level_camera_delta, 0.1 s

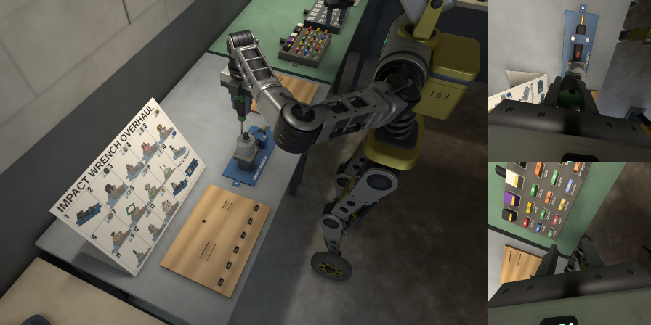R 380 721 1319, 0 100 0, 97 0 26, 46. L -8 665 732, 0 100 2, 86 1 -51, 32. Base. Camera 911, 0 79 62, 100 0 0

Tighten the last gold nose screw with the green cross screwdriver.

R500500500 L500503500500526500468 B500500500
